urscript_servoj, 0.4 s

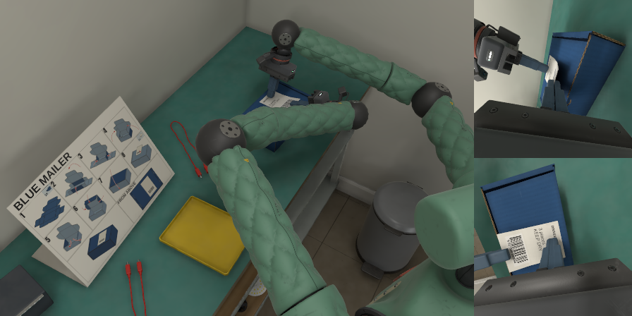R joints 76 43 -61 88 92 -101 -62, 864 -260 98, -7 27 -96, 97 26 0, 0. L joints 102 -7 -109 94 38 -102 28, 772 -282 102, 91 25 -34, -33 -9 -94, 0. Torso joints 458. Base. Camera 35 543 1127, 50 -40 -77, -62 -79 1
servoj([1.3202, 0.7529, -1.0677, 1.5272, 1.6132, -1.7575, -1.0789]) # right
rq_move(255) # right
servoj([1.7865, -0.1229, -1.8972, 1.6387, 0.6650, -1.7847, 0.4804]) # left
rq_move(255) # left
set_torso([0.458])
set_base([0.000, 0.000, 0.0000])

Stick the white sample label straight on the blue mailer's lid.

servoj([1.3125, 0.7535, -1.0708, 1.5290, 1.6014, -1.7490, -1.0830]) # right
servoj([1.7855, -0.1194, -1.8922, 1.6398, 0.6690, -1.7812, 0.4800]) # left
rq_move(220) # left
set_base([0.000, 0.000, 0.0004])
